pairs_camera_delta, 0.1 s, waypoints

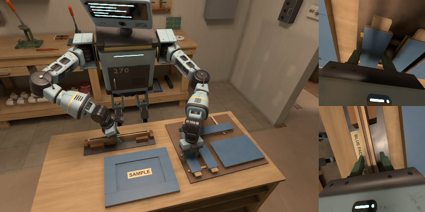R -231 183 1088, 31 69 65, 24 61 -76, 46. L 163 276 1010, 2 88 48, 96 -15 24, 55. Base. Camera 869, 3 -78 -62

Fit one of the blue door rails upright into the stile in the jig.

R: position x=+0 y=-2 z=-1 rotation rx=-0.1 ry=+0.1 rz=-0.2 grip=-1 | L: position x=+0 y=-2 z=-1 rotation rx=-0.2 ry=-0.4 rz=+0.5 grip=-10 | base forward=+0 left=+0 turn_left=+0.0
